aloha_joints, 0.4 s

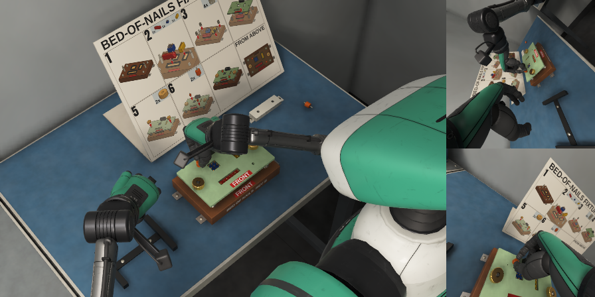R joints 38 13 -47 109 1 -103 60, 486 -33 83, 4 0 -100, 97 -25 4, 0, tips 15 37 124, 16 57 126, 6 44 74, -10 40 66, -22 39 60. L joints 50 70 -50 123 82 -49 -42, 461 164 140, 44 1 -90, -17 98 -7, 46, tips 15 -17 124, 24 -78 126, 6 -78 126, -10 -40 66, -22 -39 60. Torso joints 313. Camera -102 498 1156, 42 -43 -80, -73 -68 -1
[0.874, 1.220, -0.872, 2.145, 1.434, -0.848, -0.739, 0.48, 0.015, -0.017, 0.124, 0.024, -0.078, 0.126, 0.006, -0.078, 0.126, -0.010, -0.040, 0.066, -0.022, -0.039, 0.060, 0.671, 0.236, -0.827, 1.905, 0.011, -1.804, 1.041, 0.00, 0.015, 0.037, 0.124, 0.016, 0.057, 0.126, 0.006, 0.044, 0.074, -0.010, 0.040, 0.066, -0.022, 0.039, 0.060, 0.313]

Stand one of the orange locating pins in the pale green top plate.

[0.877, 1.213, -0.873, 2.137, 1.434, -0.852, -0.742, 0.48, 0.014, -0.016, 0.125, 0.024, -0.078, 0.126, 0.006, -0.078, 0.126, -0.010, -0.040, 0.065, -0.022, -0.039, 0.060, 0.655, 0.242, -0.836, 1.890, 0.005, -1.781, 1.048, 0.00, 0.015, 0.037, 0.124, 0.015, 0.057, 0.126, 0.006, 0.044, 0.074, -0.010, 0.040, 0.066, -0.021, 0.039, 0.059, 0.313]
